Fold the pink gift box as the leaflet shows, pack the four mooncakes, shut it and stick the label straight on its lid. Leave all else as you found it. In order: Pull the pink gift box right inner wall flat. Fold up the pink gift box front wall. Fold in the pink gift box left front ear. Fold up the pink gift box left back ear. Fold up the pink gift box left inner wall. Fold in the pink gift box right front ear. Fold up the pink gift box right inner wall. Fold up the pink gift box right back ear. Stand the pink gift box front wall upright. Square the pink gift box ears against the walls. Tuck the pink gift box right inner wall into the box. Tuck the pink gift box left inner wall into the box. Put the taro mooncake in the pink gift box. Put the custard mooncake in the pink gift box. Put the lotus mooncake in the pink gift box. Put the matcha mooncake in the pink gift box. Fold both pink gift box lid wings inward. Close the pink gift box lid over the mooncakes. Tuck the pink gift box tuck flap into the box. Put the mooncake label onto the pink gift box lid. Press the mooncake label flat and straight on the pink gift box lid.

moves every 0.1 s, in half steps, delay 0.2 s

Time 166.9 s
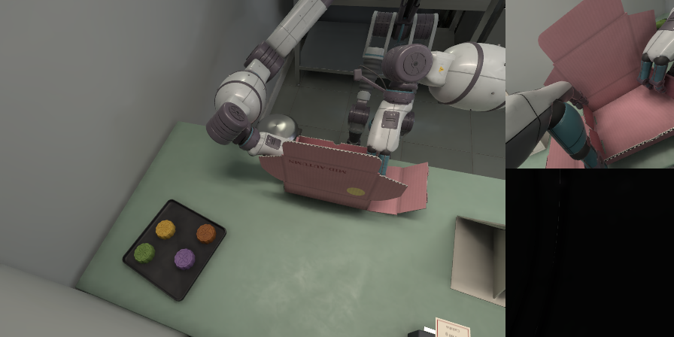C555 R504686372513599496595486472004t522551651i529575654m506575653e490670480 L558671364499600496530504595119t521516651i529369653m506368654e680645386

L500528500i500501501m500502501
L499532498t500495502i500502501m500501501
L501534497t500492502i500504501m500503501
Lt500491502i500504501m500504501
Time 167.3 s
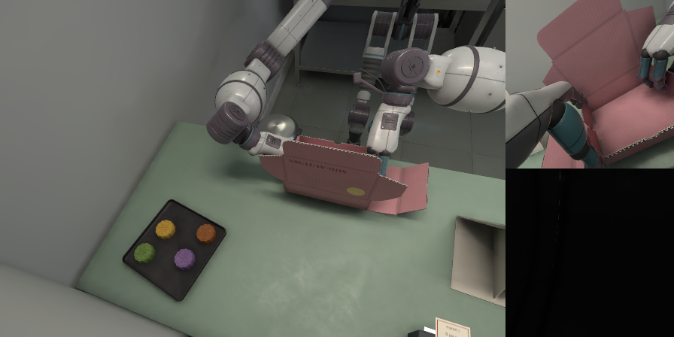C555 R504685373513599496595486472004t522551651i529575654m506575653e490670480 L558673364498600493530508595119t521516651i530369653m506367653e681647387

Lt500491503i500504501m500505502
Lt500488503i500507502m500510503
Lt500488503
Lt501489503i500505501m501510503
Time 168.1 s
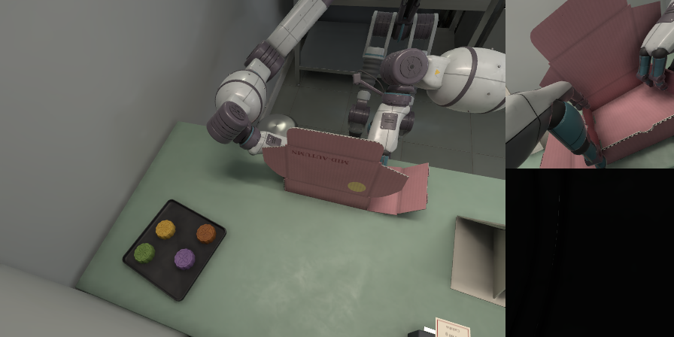C555 R504685373513599496595486472004t522551651i529575654m506575653e490670480 L558674365497600490530510595107t521505654i529381657m506373653e682648387

Lt500493501i500498499m500505502
Rt503519492i500486495m500495498 Lt500497501i500494499m500504502
Rt502514495i500489496m500496499 Lt500499500i500494499
Rt502511496i501491497m500497499 Lt501500500m500503502
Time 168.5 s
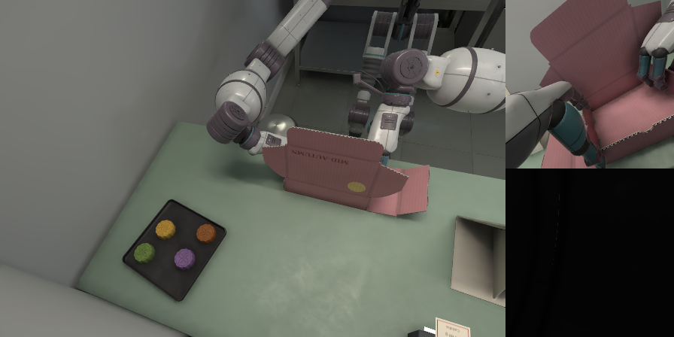C555 R504685373513599496595486472004t522551651i529575654m506575653e490670480 L558674364497599490530510595106t521504654i529384656m506373653e682648387

Rt501508497i501492497m500498499 Li500497499
Rt501507498i500493498 Lm500502502
Rt500506498i499494498m500499499 Lt501500500
Rt500505499m500499500
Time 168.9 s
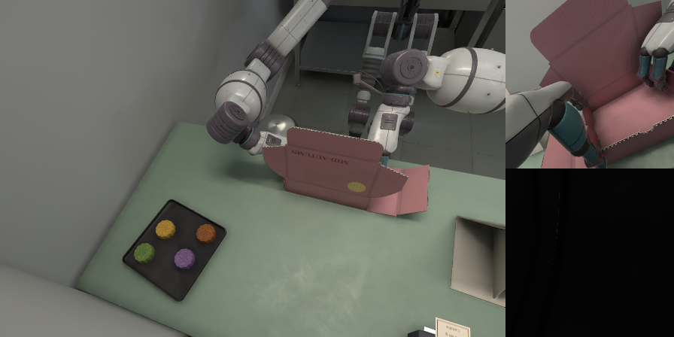C555 R504685373513599496595486472005t522551651i530576654m506575653e490670480 L558674364497599490530510595110t521507654i529378655m506374653e682648387

Rt501508497i500493498 Li500499500
Rt502517494i500487496m500495498 Lt500501500m500501502
Rt503522491i500483494m500493497
Lt500499500
Rt502522491i499482494m500493497 Lm500502502
Lt500497500i500501500
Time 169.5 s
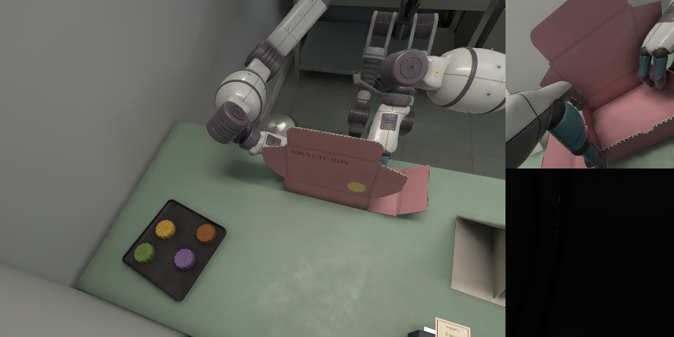C555 R504685373513599496595486472004t522551652i530576654m506575653e490670480 L558674364497599490530510595113t521509653i529376655m506374653e682648387

Lt500498500
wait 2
R498510497 Lt500500501
R498514497
R498520497
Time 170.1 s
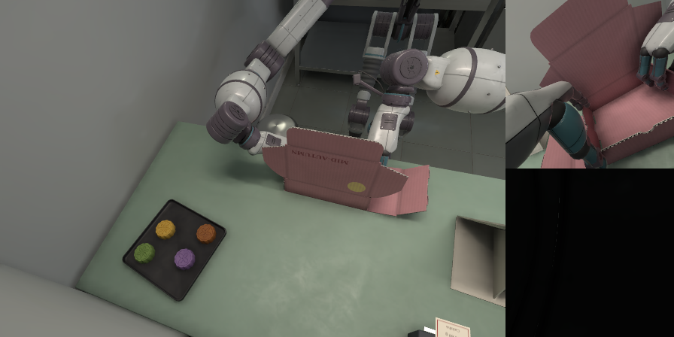C555 R504685373513599496595486472003t522551652i529575654m505575653e490670480 L558674364497599490530510595111t522507653i529377655m506374653e682648387

R498524497
R498530497
R498534497
Li500499500
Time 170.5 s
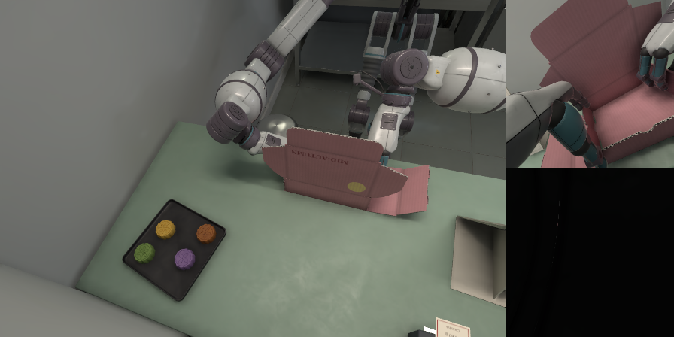C555 R504686373513599496595486472003t522552652i529575654m505575653e490670481 L558674364497599490530510595112t521507654i529377655m506373653e682648387

hold
hold
L500512496
L501496497t500503499i500498499m500500501e498488497
L500472500t500506498i500495499m500498501e496476493
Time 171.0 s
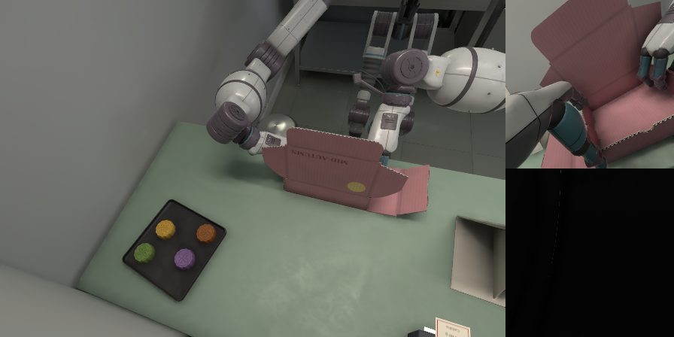C555 R504686373514599495595486472003t522552651i529576654m505575653e490671481 L558674364497599490530510595112t521507654i529376655m506373653e682648387

L497452507504500500500t500500499i500501500m500503501e493472492
L480452528491510505500t500494500i500507500m500507500e494480494
L463464550478522511500t500490501i500511500m500510500
L453476561470530513500t500490501i501507499m500511500
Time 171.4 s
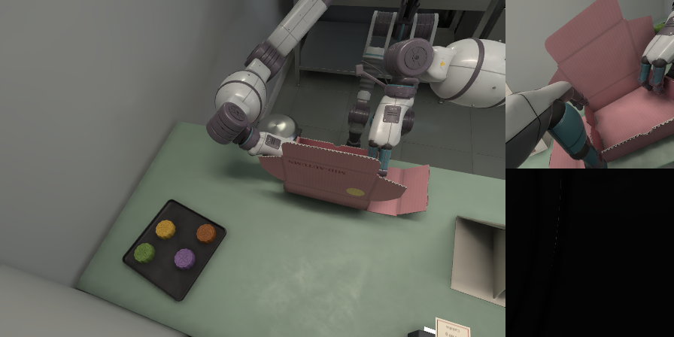C555 R504686373514599495595486473003t522552651i529576654m505575653e490670481 L559669366498600493530507595118t521510652i529372654m506372654e681645386

L447480560469530514500t500490500i501506499m500511500
L439494558470522516500t500489500i500508500m500511500e479512503
L430508554471516517500t500489500i500509500m500510500e462520506
L422522549471510517500t500489500i500510500m500510500e448530510
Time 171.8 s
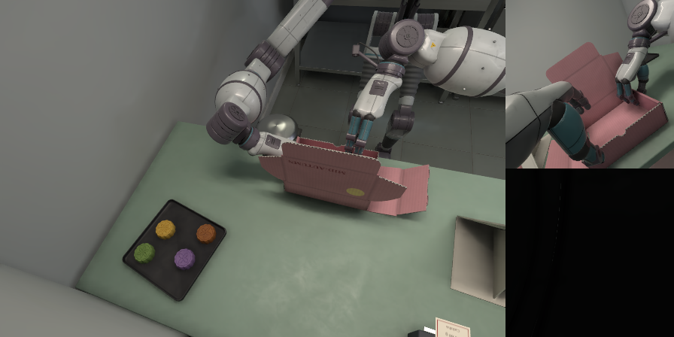C555 R504686373514599495595486473003t522552651i529576654m505575653e490670481 L548661378485595473546531583088t522496653i530387654m506388654e680644386

L416532543471506517500t500490500i500510500m500510500e437538515
L412536543472504519500t500498500i500505500m500505500e428542520
L411540542474504518500t500498500i500505500m500505500e427542523
L422548533477504516500t500498500i500504500e442542523
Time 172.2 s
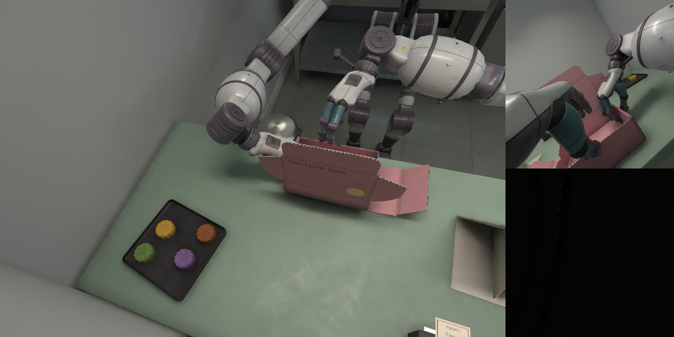C555 R504686373514599495595486473003t522552651i529576654m505575653e490670481 L534663387473586457547551573065t521484653i530398655m506399654e669649388

L440554517481504511500t500497500e459538522
L468542505490502506500i500502500e482526513
L487518498t500493499i500505499m500503499
Lt500499500i500501500m499500500
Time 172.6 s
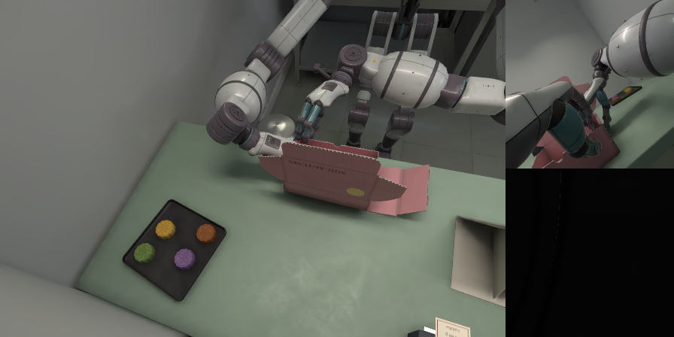C555 R504686373514599495595486473003t522552651i529576654m505575653e490671481 L518672395462574444542567561057t522481653i530404655m506404654e657658393

Li500499500
hold
Lm500499500
L496506493
L495506491
hold
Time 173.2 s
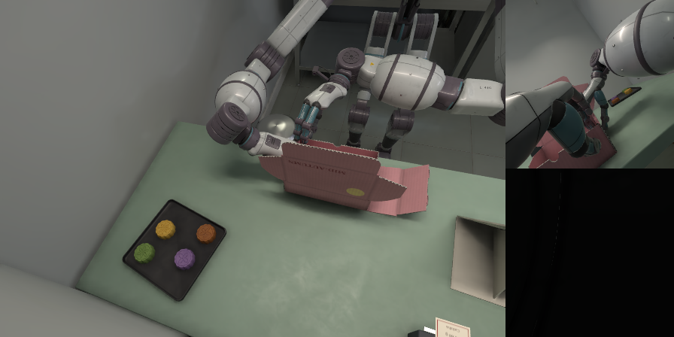C555 R504686373514599495595486473003t522552651i529576654m505575653e490671481 L517673395462573444541568560054t521479653i530405654m505404654e656659393

hold
L497506495
L495512496
L496520498
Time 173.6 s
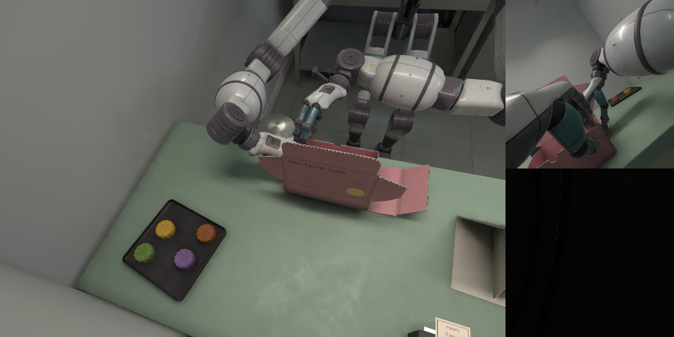C555 R504686373514599495595486473003t522552651i529576654m505575653e490671481 L517673394462573444541568560055t521480653i530405654m505404654e656659393

L496524498
L495524496
L497524495e504504502
R500528496 L497526495e504504502
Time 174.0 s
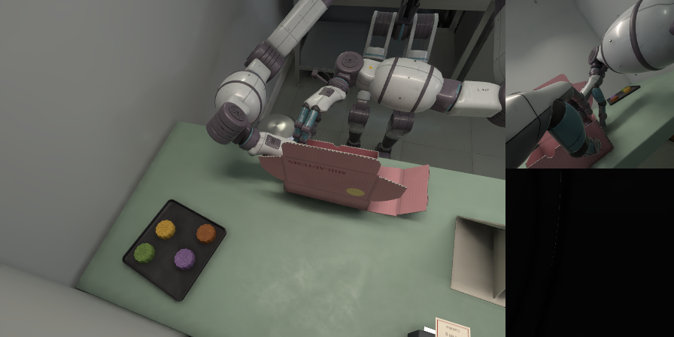C555 R504686373514599495595486473003t522552651i529576654m505575653e490671481 L517676394462573444541568560055t521480653i530404654m505404654e656661394

R500526496 L498528492e504508502
L497534490e505512504
R498524497 L497538488i500505501e505512504
L499538487i499509501e505510504
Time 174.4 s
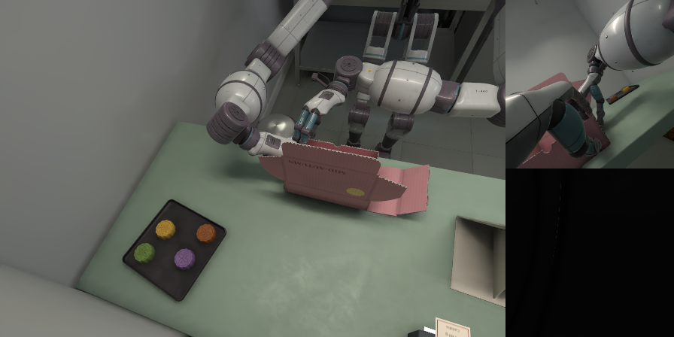C555 R504686373513599495595486472003t522552651i529576654m505575653e490670481 L516679394461572443541569560057t521480653i530399654m505404654e656662395

L499540487i499512500e505512504
L498540485i498517500e505510504
L497540483i498520499e502508503
L500536484i498524499
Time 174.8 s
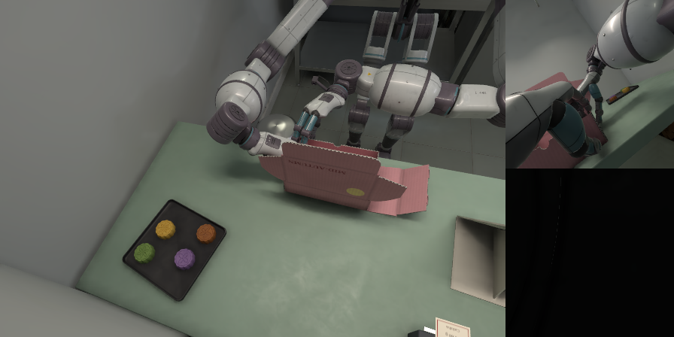C555 R504686373513599495595486472003t522552651i529576654m505575653e490670481 L516681394459571442540571558062t521480653i531391655m505404654e657663395

Li497527498
Li496530498
Li497516497
L501516490503498498500t498507500i497512498
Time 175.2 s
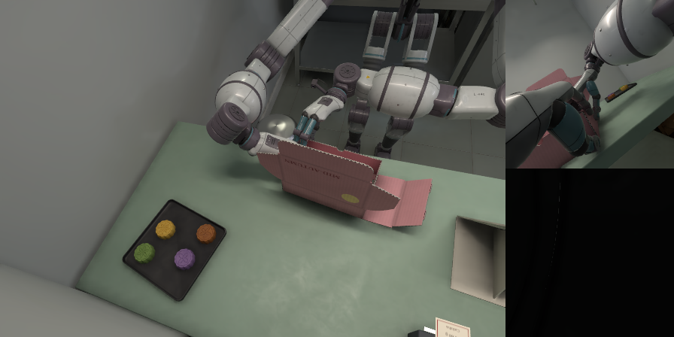C555 R504686373514599495595486472003t523553651i529578655m505574652e490670481 L516684393460572443541569559048t523474653i531408654m505404654e657664396

Lt498508500i497510498
L504516491t498509501i498508499m501500501
L504514491t498509501i498507499
L502496492t498510501i498505499m502499501
R499524498 L499474494t498511500i497504499e496484493
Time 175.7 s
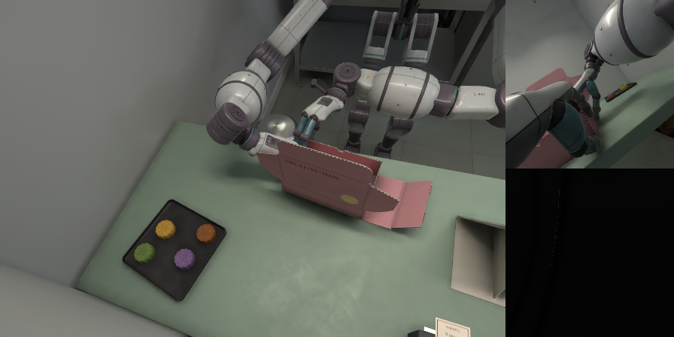C555 R504686373514599495595485472003t524553651i529578655m505574652e490670481 L515684393460572444542569559047t522475653i530411654m505405654e657664395

L500446496t498510500i497502499m502497500e493472488
L502420499t499502500i498499500m502497500e494462482
L518408499t501498500i498491501m502493500e508456479
L538414494503500498500t501496500i501490501m500498500e526456477
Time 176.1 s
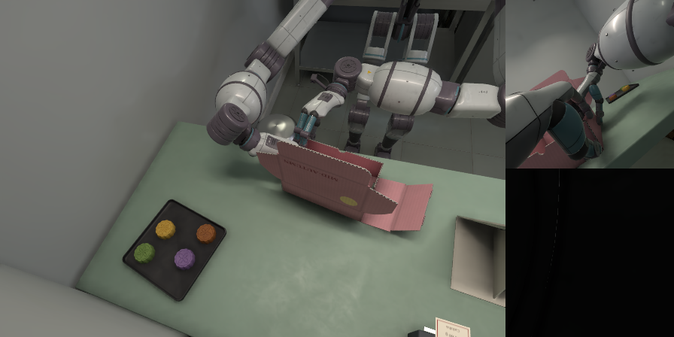C555 R504686372514599496595485472002t524553651i529578655m505574652e490671481 L516677393461573444542568560055t520486653i528415653m506405655e656661394

L555442472516498488500t501500500i502488501m499496500e547458477
L565476452530498480500t500505500i502488500m499494500e559460479
L567492437538498475500t500509500i501488500m499491500e564458478
L566494435542500473500t500510500i501489500m499490500e559456481
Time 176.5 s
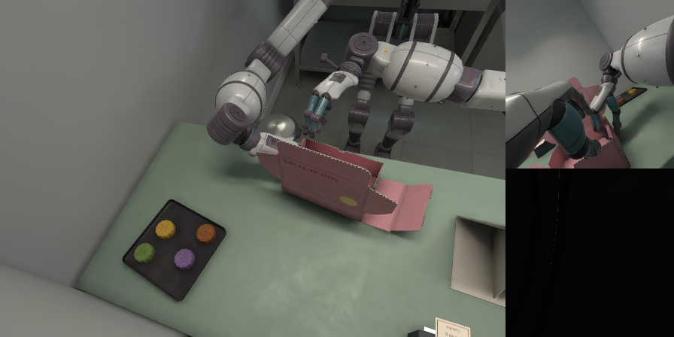C555 R504686372514599495595485472002t524553651i529578655m505574652e490671481 L525662390466579449544561565062t521484653i529402655m507400655e661652390

L565492433541500471500t500511500i500490500m500489500e554456484
L562492433538498475500t500511500i500490500m500489500e544456488
L556500429534494479500t500511500i500489500m500489500
L551510430527490484500t501511500i500490500m500490500
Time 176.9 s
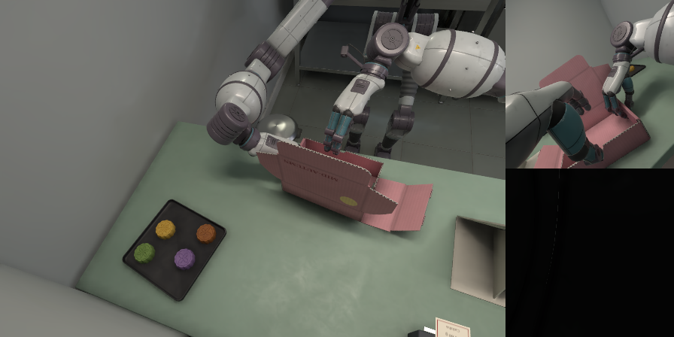C555 R504686372514599495595485472002t524554651i529578655m505574652e490671481 L540661378483595474553531579089t521497653i530387655m506387655e673643386

L547518427522486487500t501510499i500495501m500490500
L546522428521484488500t500509498i500491498m500490499
L537532438517486490500t500506498e516496500
L529540450514490492500
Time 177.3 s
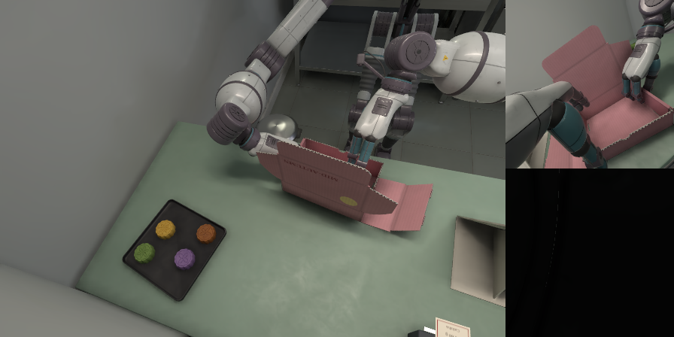C555 R504686372514599495595485472002t524554651i529578655m505574652e490671481 L551662364495600492549510587117t522511653i530375655m506373655e680639385

L513530471507494496500
hold
hold
L497502499499500498500
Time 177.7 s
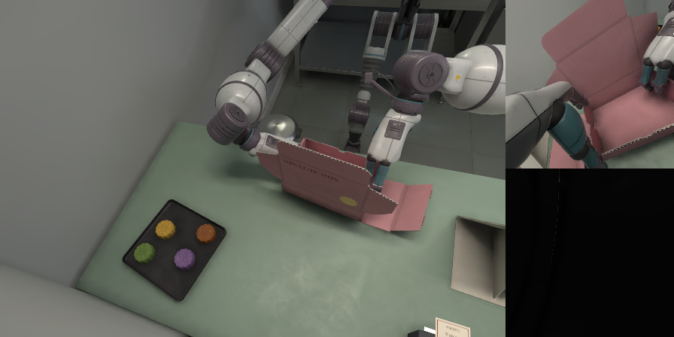C555 R504686372514599495595486472002t524553651i529578655m505574652e490671481 L557668356499600500544500590119t521516651i530373654m506368654e683640385

hold
L498506497
L495520496495500503500
L495534496487500505500
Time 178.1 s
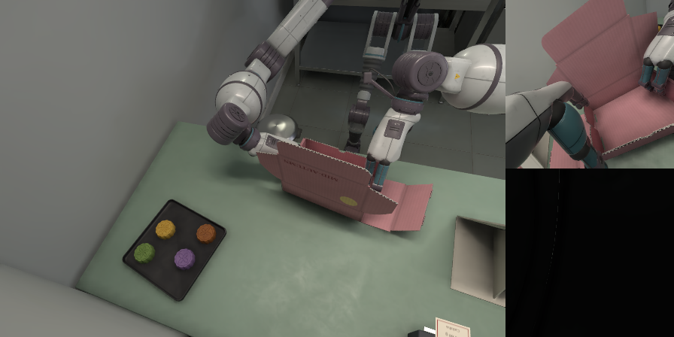C555 R504686372514599495595485472002t524554651i529578655m505574652e490671481 L557668357500600500544500590119t521516651i530373654m506368654e683640385

L498540497
L498532497497500502500t500498501i500499500m500502501
L498526497m500501501
L498530497t500493502i500503501m500503501
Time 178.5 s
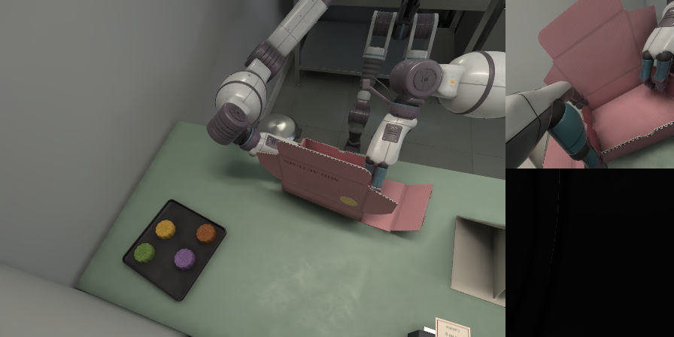C555 R504686372514599495595486472002t524553651i529578655m505574652e490671481 L556673356497600493544507590119t521516651i530373655m506368654e684643386

Lt500485503i500509502m500506501
Lt500479504i500514503m501509502
Lt500504499i500495499m501504502
Lt500510498
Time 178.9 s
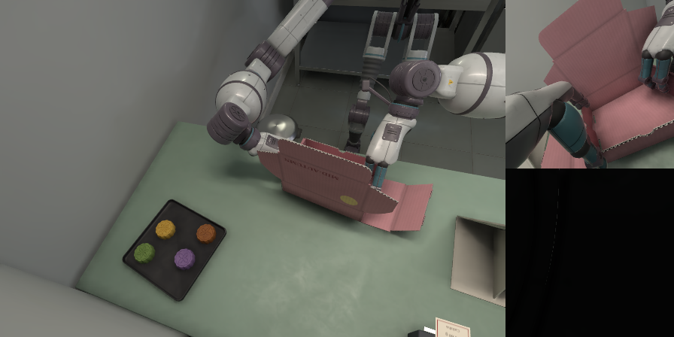C555 R504686373514599495595486472002t524553651i529578655m505574652e490671481 L556674356495599490543511590114t522508653i530377656m505369653e685645386

Lt500512497
Lt500504499m500498501
Lt500499500m500497501
Lm500496501
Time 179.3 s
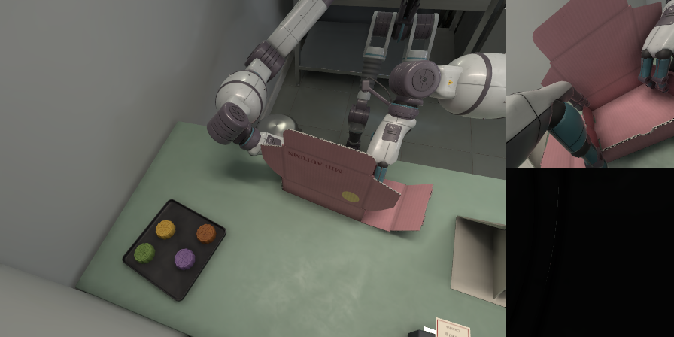C555 R504686373514599495595486472002t524554651i529578655m505574652e490671481 L556674356496599490543511590118t521513652i530375655m506375654e685645386

hold
L497522490m501495501
L496520489
L495520487m501494501
L493520488
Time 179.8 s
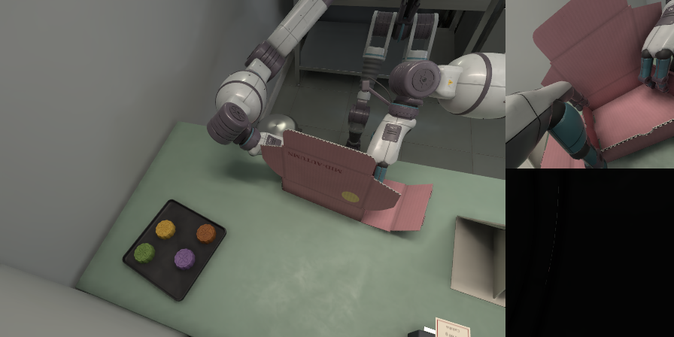C555 R504686373514599495595486472002t524554651i529578655m505574652e490671481 L556674356496599490543511590116t521511652i530375655m506375654e685645386

R496526500 Lm500494501
R496530500 Lm500494501
R493532500
R493534500
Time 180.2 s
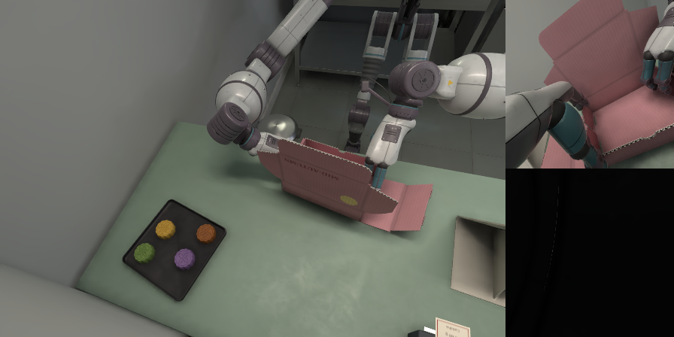C555 R504686373514599495595486472002t523554651i529578655m505574652e490671481 L556673355495599490543511590118t521512652i530375655m506373654e685645386

R497536499
R501538497 Lm501501502
R497540499 Lm501503502
R494540501 Lt501498500m501505502
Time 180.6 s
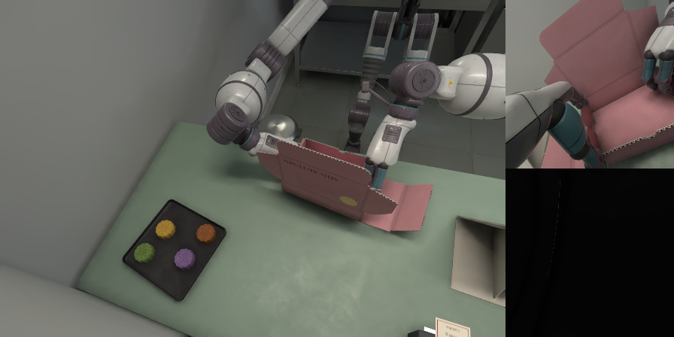C555 R504686373514599495595485472002t524554651i529579655m505575652e490671481 L556674355495599490543511590119t521512652i530375655m505367654e684645386

R491536501 Lm501507501
Lm501508501
Lt500498500m501509501
Lt500496500m500509502
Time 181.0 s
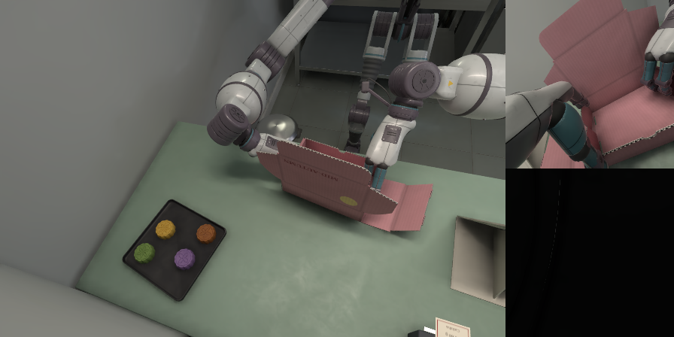C555 R504688373514599495595485472002t524555651i529579655m505575652e490671481 L556674355495599490543511590119t522512652i530375655m506366654e685645386

L497520495t500494501
Lt500494502m500508503
Lm500507502
Lt500502500i500499500m500504501
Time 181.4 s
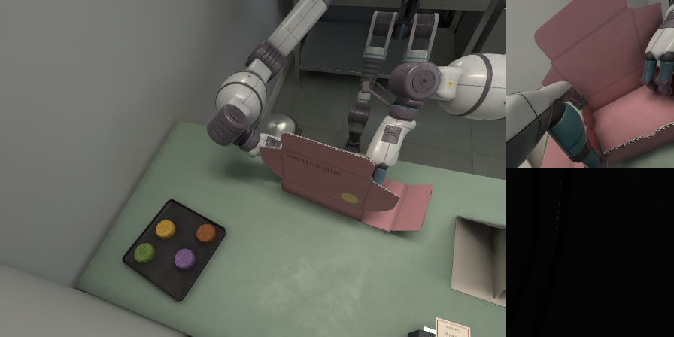C555 R504688373514599495595485472002t524555650i529580655m505575653e490671481 L556674355495599490543511590117t522510651i530375655m506371654e685645386

Lt500496501i500505501m500505500
R495528499 Lt500491501i500509502m500506500
R496520498 Lt500495501i500504501m500504501
R498512497t500511495i501487496m501496499 Lt500494502i500505499m500510501
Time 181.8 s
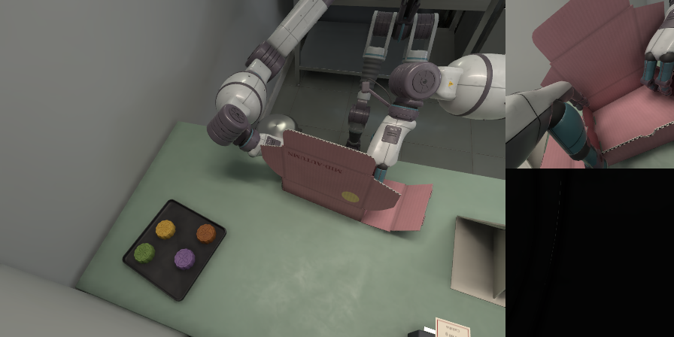C555 R504688373514599495595485472002t524555650i529580655m505575653e490671481 L556674355496599491543510590115t522509652i530376655m506373654e684645386

R499504498t500502500i500498500m500499500 Lt500496502i500503499
R499498498t499500500i500501500m500501500 Lt500497502i500500499m500509501
R499496498t500500499 Lt500497501m500507501
R499494498t500500499i500500499m500501499 Lt500497501i500497499
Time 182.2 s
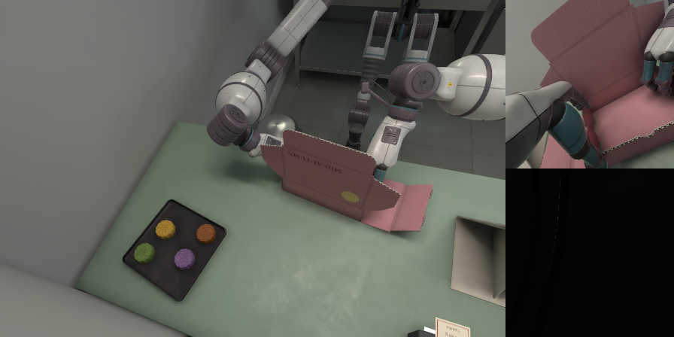C555 R504687373514599496595486472003t524554651i529580655m505576653e490671481 L556674355496599491543510590110t521509653i529384656m506373653e684645386

R499494498t500499499i500500499
R499494498t500497500i500503500m500504500 Lt501497501
Rt500496500i500503500 Lt501497501i500499500
Rt500498500i499503500m500503500
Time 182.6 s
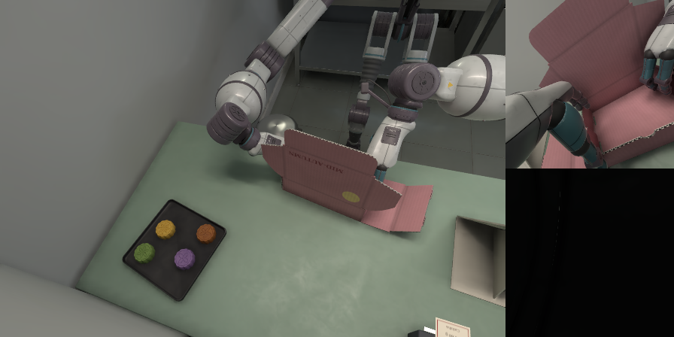C555 R504686373513599496595486472007t524552651i529582655m505578653e490670481 L555674354496600491543510590113t521511653i530382655m505374653e684644386

Lt500498501m500506502
Rm500499500
Ri500499500
Ri500498500
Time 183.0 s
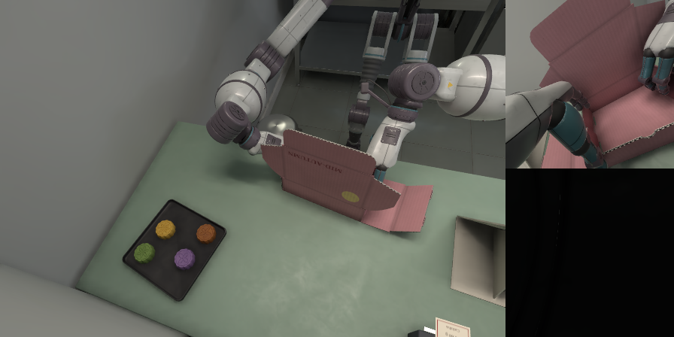C555 R504685373513599496595486472015t524549650i528587655m505582653e490670480 L555674354496600491543510590114t521512652i530380655m505375653e684644386

hold
R499502498i501497499m500498499 Li500499500
hold
hold
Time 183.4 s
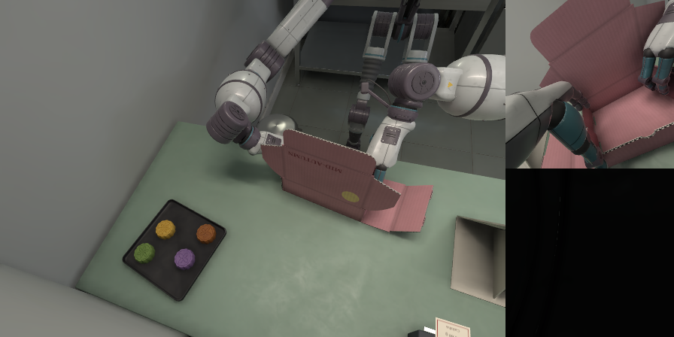C555 R504685373513599496595486472014t524549650i528586655m505581653e490670480 L555674354496600491543510589114t521512652i530380655m505375653e684644386

R499504498i500498500
R499502498500502500500
R503494498499520498500
R510484497498544497500t498491503i501498500m501502502
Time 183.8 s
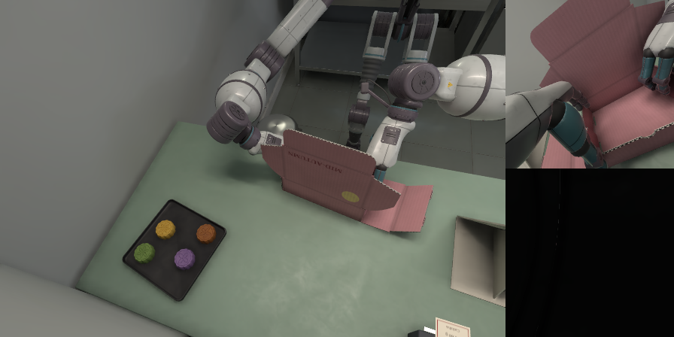C555 R504685373513599496595486472013t524549650i529585655m505580653e490670480 L555674354496599491543510589114t521512653i530379655m505375653e684645386

R508484498498540497500m501503502
R503492498t499498501i501497500
Rt500505498i500495498m500498499
Rt500509497i500493498m500497499 Lm501506501
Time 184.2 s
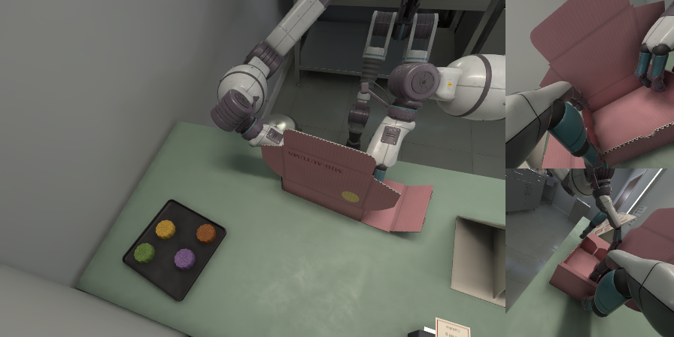C555 R506682373513599492586484452022t522542653i529584655m506583655e488674487 L555674355496599491543510589114t521511653i530379655m505374653e684645386

Rt500507498
Rm500498499
hold
Rt500505499m500499500
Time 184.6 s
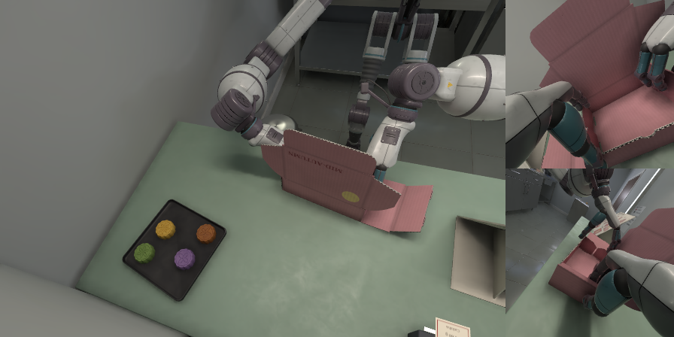C555 R506682373514599492586484452014t522546652i530579654m506581654e488674487 L555674354496599491543510590114t521512652i530379655m505375653e684645386

hold
Rt500506498m500499500
Ri500497499
Rm500499500
Rt500506498
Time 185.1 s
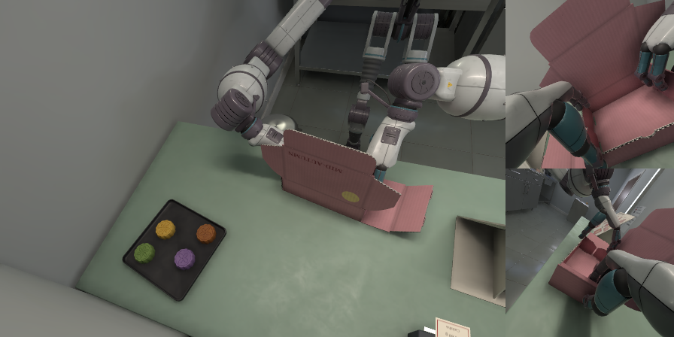C555 R506682373514599492586484452013t522546652i530579654m506580653e488674487 L555674354496599491543510590114t521512652i530379655m505375653e684645386

Ri500497500
Rt501514495i500492498m500497499
Rt502523491i500486496m500494498
Rt502523491m500494498
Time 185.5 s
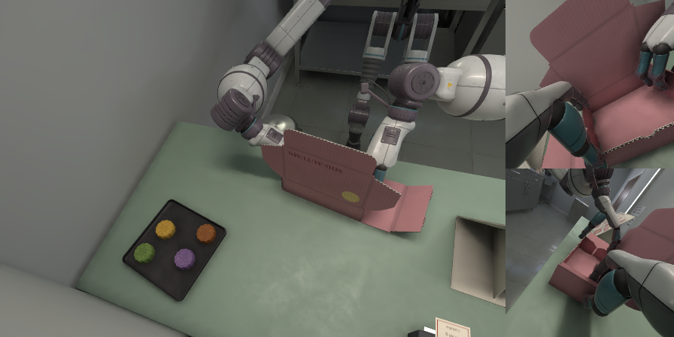C555 R506682373514599492586484452012t522547652i530578654m506579653e488674487 L555674354496599491543510590114t521512652i530379655m505375653e684645386

Rt502522491i500489496
R504506495m500496499
R504510495
R504514495
R502516496
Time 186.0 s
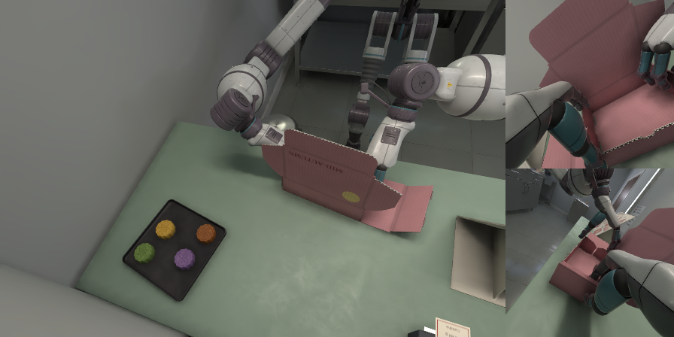C555 R505682373514599492586484452004t522550651i530574653m506575652e488674488 L555674354496599491543510590114t520511652i530379655m505375653e684645386

R504520495
R503524493
R503528493
R503532493
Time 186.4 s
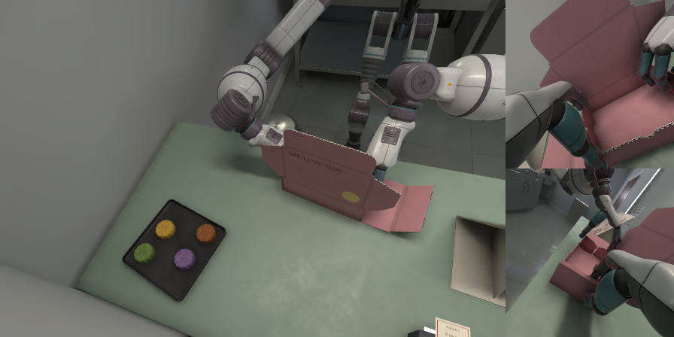C555 R505683373514599491586484452004t522551651i530574653m506575652e488674488 L556674354496599491543510590114t521511653i530379655m505374653e684645386

R504534495503500501500
hold
R505530492
hold
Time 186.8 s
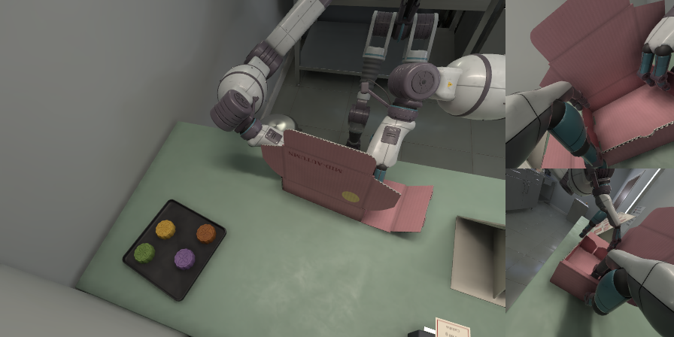C555 R505684373514599491586484452003t522552650i530575653m506576653e488675488 L556674355496599491543510590114t521511653i530379655m505373653e684645386

hold
R500528496
R496528498
R493532500
R489536502
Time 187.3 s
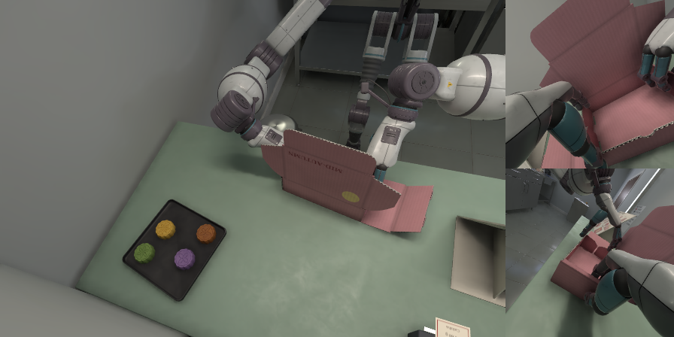C555 R505684373514599491586484452003t522552650i530575653m506576653e488675488 L556674355496599491543510590114t521511653i530379655m505373653e684645386

R491540501
R495542499t502516494i499484495
R498536497
R500532496
